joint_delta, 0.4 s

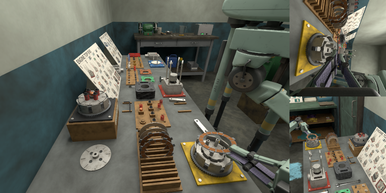R joints -91 64 74 103 -146 -103 -17, 548 101 108, -22 -94 -25, -6 -24 97, 3. Torso joints 594. Base. Camera 903 116 431, -58 -64 -51, -75 67 1

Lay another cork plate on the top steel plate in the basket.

R492481524493526495524497 B500500500
